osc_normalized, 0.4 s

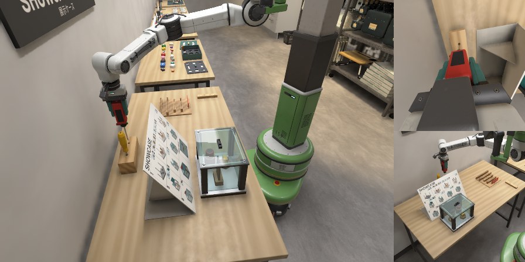R 981 -47 250, 0 -1 -100, -95 32 0, 46. Base. Camera 1031 871 768, -33 -73 -60, -90 44 -4

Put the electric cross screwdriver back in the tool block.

[-0.003, 0.000, -0.064, 0.000, 0.000, 0.000, 0.22, 0.000, 0.000, 0.000]
